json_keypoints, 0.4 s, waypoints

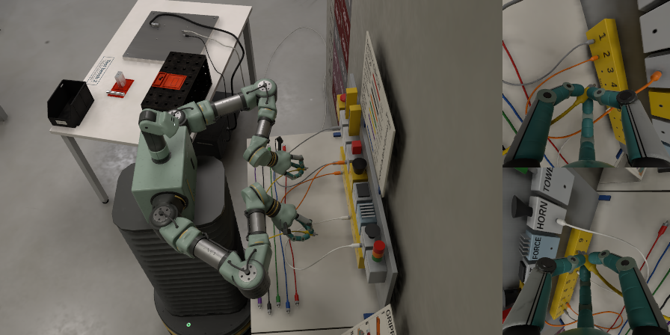R 502 -225 1073, 69 -20 -69, -66 20 -72, 9, tips 0 -10 143, 12 5 144, -13 5 145. L 500 120 981, 68 21 -70, 67 20 71, 9, tips 0 10 143, 13 -5 144, -13 -5 145. Base. Camera 447 -1100 2553, -7 62 -78, 99 -2 -11
{"right": {"points": [418.6, -201.3, 1155.6, 511.5, -228.0, 1083.0, 492.3, -222.3, 1062.1], "thumb": [0.0, -10.0, 143.5], "index": [12.5, 5.3, 144.3], "middle": [-12.9, 5.2, 144.8]}, "left": {"points": [418.0, 95.8, 1065.3, 509.4, 123.4, 991.2, 489.9, 117.5, 970.7], "thumb": [0.0, 9.6, 142.7], "index": [12.9, -4.9, 144.3], "middle": [-13.2, -4.6, 144.7]}, "base": [0.0, 0.0, 0.000]}

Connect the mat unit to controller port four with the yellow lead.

{"right": {"points": [511.4, -91.5, 1136.9, 611.1, -96.2, 1069.5, 598.6, -95.6, 1053.9], "thumb": [0.0, -10.0, 143.6], "index": [-4.5, 3.3, 136.3], "middle": [5.0, 3.0, 135.8]}, "left": {"points": [512.9, 91.0, 991.4, 608.6, 102.3, 919.2, 595.4, 100.7, 904.3], "thumb": [0.0, 4.9, 140.4], "index": [-0.5, 0.3, 137.3], "middle": [1.1, 0.6, 136.8]}, "base": [0.1, -0.1, 0.000]}
